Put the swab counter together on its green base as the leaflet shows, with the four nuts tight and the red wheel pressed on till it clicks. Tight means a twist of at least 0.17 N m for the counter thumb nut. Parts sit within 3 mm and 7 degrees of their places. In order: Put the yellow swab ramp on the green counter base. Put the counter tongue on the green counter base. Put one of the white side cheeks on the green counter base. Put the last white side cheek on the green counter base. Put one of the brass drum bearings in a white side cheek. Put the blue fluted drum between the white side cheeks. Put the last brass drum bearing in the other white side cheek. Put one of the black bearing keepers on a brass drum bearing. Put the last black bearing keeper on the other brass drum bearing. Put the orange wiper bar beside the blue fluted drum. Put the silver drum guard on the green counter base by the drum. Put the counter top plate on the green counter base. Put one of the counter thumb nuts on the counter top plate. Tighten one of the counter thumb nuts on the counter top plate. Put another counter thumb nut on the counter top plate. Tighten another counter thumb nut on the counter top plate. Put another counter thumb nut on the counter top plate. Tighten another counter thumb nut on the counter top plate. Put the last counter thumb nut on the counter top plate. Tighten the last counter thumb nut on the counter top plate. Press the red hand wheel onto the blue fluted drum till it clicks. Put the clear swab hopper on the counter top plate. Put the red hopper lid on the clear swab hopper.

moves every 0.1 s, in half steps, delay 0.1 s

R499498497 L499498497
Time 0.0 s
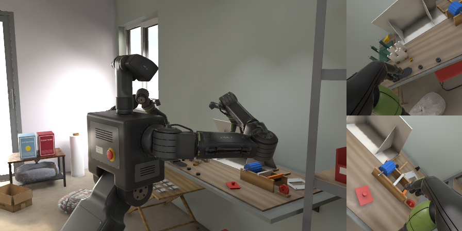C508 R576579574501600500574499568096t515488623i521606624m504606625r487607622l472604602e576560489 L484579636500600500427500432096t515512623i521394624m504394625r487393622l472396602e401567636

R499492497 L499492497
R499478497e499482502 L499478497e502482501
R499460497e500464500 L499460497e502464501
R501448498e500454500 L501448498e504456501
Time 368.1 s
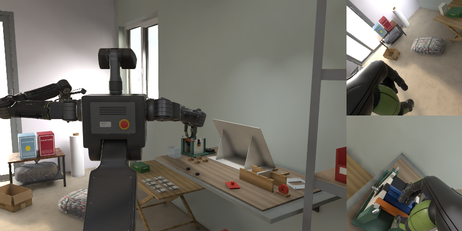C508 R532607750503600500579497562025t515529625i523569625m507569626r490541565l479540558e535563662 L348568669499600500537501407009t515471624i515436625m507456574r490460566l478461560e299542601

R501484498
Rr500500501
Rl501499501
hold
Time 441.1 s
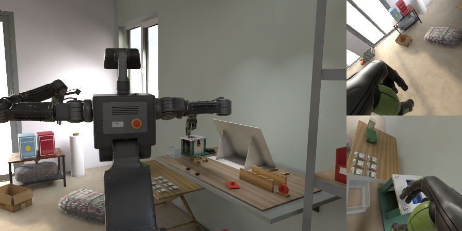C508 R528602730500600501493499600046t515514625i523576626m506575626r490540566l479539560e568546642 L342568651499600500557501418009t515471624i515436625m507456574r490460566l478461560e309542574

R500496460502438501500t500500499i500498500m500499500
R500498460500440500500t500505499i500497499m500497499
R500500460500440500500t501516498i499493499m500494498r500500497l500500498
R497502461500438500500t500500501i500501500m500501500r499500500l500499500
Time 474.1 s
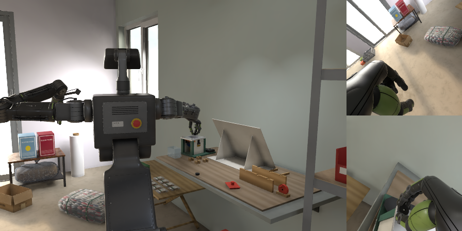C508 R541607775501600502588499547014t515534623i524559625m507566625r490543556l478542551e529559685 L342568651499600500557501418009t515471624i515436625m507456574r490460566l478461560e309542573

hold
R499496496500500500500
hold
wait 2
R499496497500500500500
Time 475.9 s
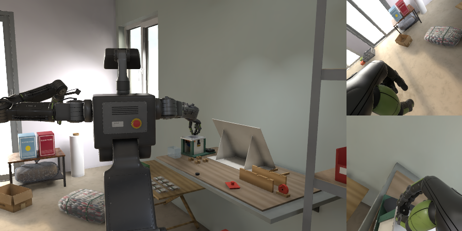C508 R541607775501600502589498546016t514532624i524559625m507567625r490543556l478542551e527559686 L342568651499600500557501418009t515471624i515436625m507456574r490460566l478461560e309542574

Rt500492500i500511500m500508500r500499502l500499501
Rt501491500i500512500m500508500r500497503l500498504
Rt501494500i500509500m500503500r500498506l501497504
Ri500502500m500497500r500500504l501499505
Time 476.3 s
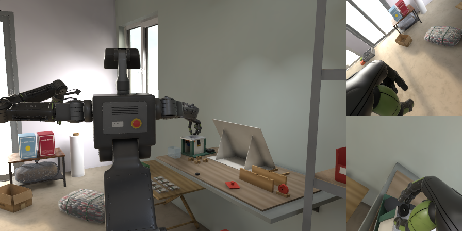C508 R541607775501600502589498546034t515524624i524570625m507575625r490541559l478540553e527559686 L342568651499600500557501418009t515471624i515436625m507456574r490460566l478461560e309542574

R501498496497494501500m500495500r500500503
R501500492495480502500r500500502l500500503
R502500488497464501500r500500502
R502496488499448502500r500500502l500500502
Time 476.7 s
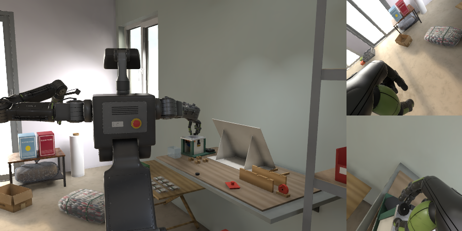C508 R541608775500600500584500555033t515523624i524571625m507571626r490541563l479539558e529559685 L342568651499600500557501418009t515471624i515436625m507456574r490460566l478461560e309542574

R501494492499440502500r500500502
R501494496499438502500
R501494498500446500500r500500502
R499494497500460500500
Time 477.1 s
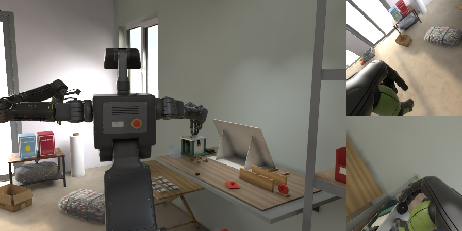C508 R541607773500600499553501585033t515523624i524570625m507571626r490541565l478539559e540560678 L342568651499600500557501418009t515471624i515436625m507456574r490460566l478461560e309542574

R499496497500474500500
hold
Rm499499499
hold
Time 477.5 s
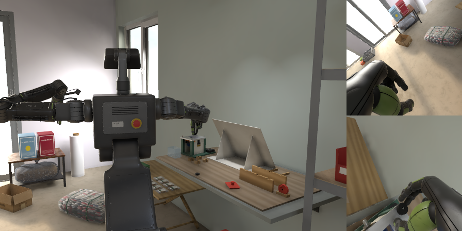C508 R541607773500600498539501592032t515523624i524570625m506571625r490541566l478539559e543560676 L342568651499600500557501418009t515471624i515436625m507456574r490460566l478461560e309542574

hold
Rm500499500
hold
R500498500502498501500
R501500503504498501500t500503501i500495500
R501500503m501500500
Rt500504500i500494500
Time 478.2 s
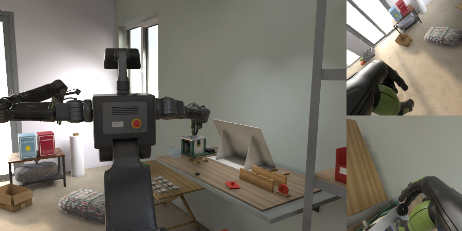C508 R541607774500600500538500592030t515524624i524568626m506570625r490541566l478539559e543560676 L342568651499600500557501418009t515471624i515436625m507456574r490460566l478461560e309542574

Rt500506500i500494500m500501500
R501498498i500495500
Rt500504500i500494500
Rt500504500i499499500
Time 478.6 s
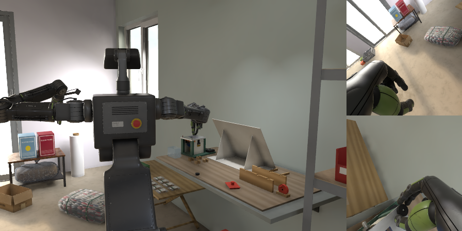C508 R541607774499600500538500592022t515530625i524562626m506571625r490541566l478539559e543560676 L342568651499600500557501418009t515471624i515436625m507456574r490460566l478461560e309542574

Rt500501500i499498500
Rt500509497i499494498m500496499r500500499
Rt501516494i498490496m500492497r500500497l501500497
Rt502522492i498487495m500490497
Rr500500497
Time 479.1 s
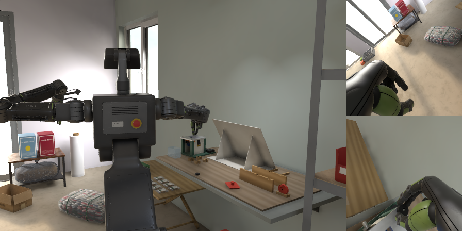C508 R541608774499600500538500592016t516533624i524561625m506567624r490541564l479539558e543560676 L342568651499600500557501418009t515471624i515436625m507456574r490460566l478461560e309542574

Rt502523491i498486495m500492497r500500497l500500498
Rt502525489i497485494m500491496l500500498
Rt502527488i497484494m500489496r500500497l500501498
Rt502528488i496484494r500500497l501501498
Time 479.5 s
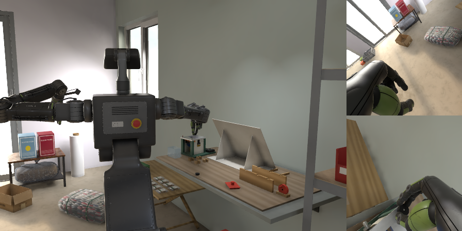C508 R541608774499600500538500592014t516534624i525559625m506567624r490541561l479540555e543560676 L342568651499600500557501418009t515471624i515436625m507456574r490460566l478461560e309542574

R503496499500508500500t502527488m499488496l500501498
R503498499500518500500i496487495r499501497l500501498
R505498498500524500500
R505498498500524500500
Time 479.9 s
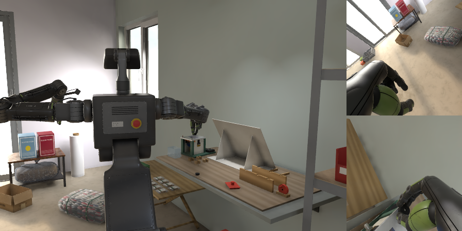C508 R540608774499600500545500589012t514535623i523557625m505567624r490541558l479541552e542561676 L342568651499600500557501418009t515471624i515436625m507456574r490460566l478461560e309542574

R506498496500524500500t505527488i498488495r500501499l500501499
R506500496498524499500m500486494r500501499
R506500496498526499500
R506500496498526499500
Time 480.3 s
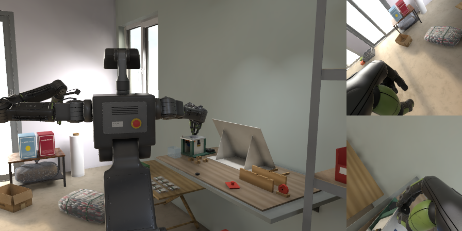C508 R540608775499600500560500580011t514536623i524555624m505568624r490542557l478542551e539561678 L342568651499600500557501418009t515471624i515436625m507456574r490460566l478461560e309542574

R506502496498520499500
R506500496500514500500
R506500494500510500500
R506502494498508499500
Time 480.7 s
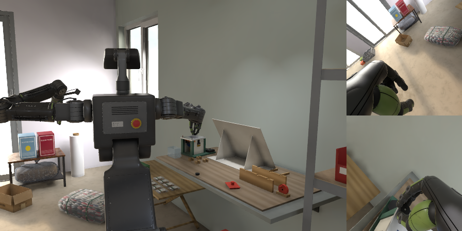C508 R540608775499600501569500572011t514536623i524555624m505568624r490542556l478542551e536561680 L342568651499600500557501418009t515471624i515436625m507456574r490460566l478461560e309542574

R506500494498510499500t506525489i497490496m500484494r500501499
R506500494498510499500
R506502494498510499500
R506502494500510500500
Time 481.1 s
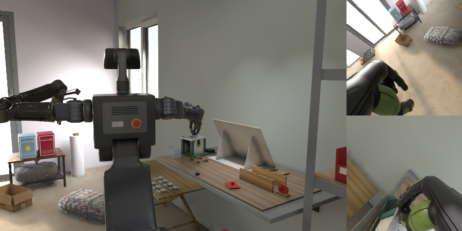C508 R540608775499600500573500569011t514536623i524556624m506568624r490543556l478542551e535561681 L342568651499600500557501418009t515471624i515436625m507456574r490460566l478461560e309542574

R506500494500510500500
R506500494498510499500
R506502494498510499500
R506502494498510499500
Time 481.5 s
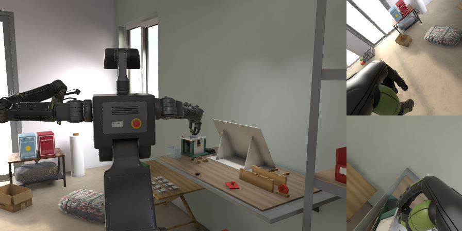C508 R540608775500600501577500564011t514536623i524555624m506568624r490543556l478542551e534561682 L342568651499600500557501418009t515471624i515436625m507456574r490460566l478461560e309542574

R507502492498516499500t507526489
R507500492498522499500
R507500492498520499500
R507502492498514499500
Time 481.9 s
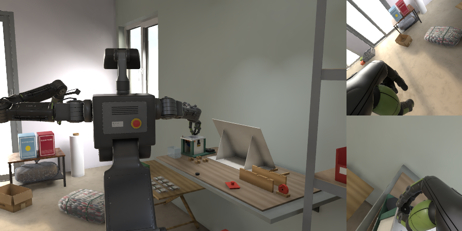C508 R540607775500600501583500555010t515537623i524555624m506569624r490543556l478542551e531560684 L342568651499600500557501418009t515471624i515436625m507456574r490460566l478461560e309542574

R506502489498512499500t501522490i497489495m499481492
R507500488497510501500t497519491i497489495m500485495
R507500488497510501500
R505502487498510499500
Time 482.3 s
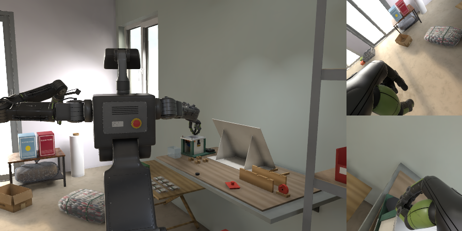C508 R541607776499600501586500550000t524549619i523554624m506567624r490543556l478542551e528560685 L342568651499600500557501418009t515471624i515436625m507456574r490460566l478461560e309542573

R505502487498510499500i498487495
R505502487498510499500
R505502487498510499500t495513493i498485494m499485495
R503502486498510499500
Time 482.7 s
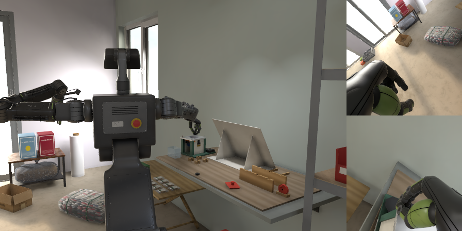C508 R541607776500600501589500545000t524550619i523557625m507567625r490543556l478542551e526559686 L342568651499600500557501418009t515471624i515436625m507456574r490460566l478461560e309542573

R503502486498512499500
R503504486496512501500
R503504486496516501500t494513494i496485494m498485494
R503502486498520499500
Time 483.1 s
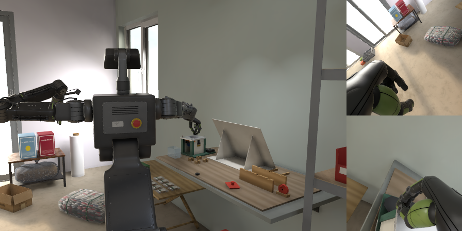C508 R541607776499600501592500539000t525551618i524556625m507567625r490543556l478542551e524559687 L342568651499600500557501418009t515471624i515436625m507456574r490460566l478461560e309542573

R503502486498516499500
Ri498484493m499484493
R502504484t496513493
R502504484496504499500
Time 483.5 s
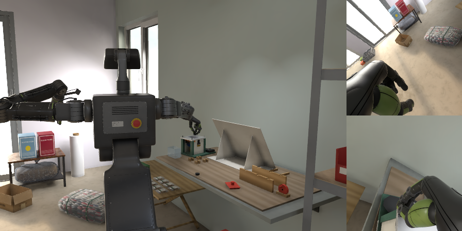C508 R541607776499600502595500532000t524551619i524555625m506567625r490543556l478542551e520558689 L342568651499600500557501418009t515471624i515436625m507456574r490460566l478461560e309542573

Rm500483494
hold
R499496496500500500500t496513493i495484493
Rt494505497i496489495m498488495r500499502l501499501
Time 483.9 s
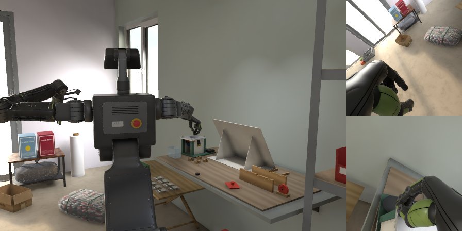C508 R541607776500600501595500531000t525551619i526557626m508566626r490543556l478542551e520558689 L342568651499600500557501418009t515471624i515436625m507456574r490460566l478461560e309542573

Rt492487503i497502498m499499498r500497503l501497503
Rt491473506i499512500m499507500r500498508l501498507
Rt491471506i500513500m500508500r500499505l500499504
Rt491471505i499512500m500507500l500499503
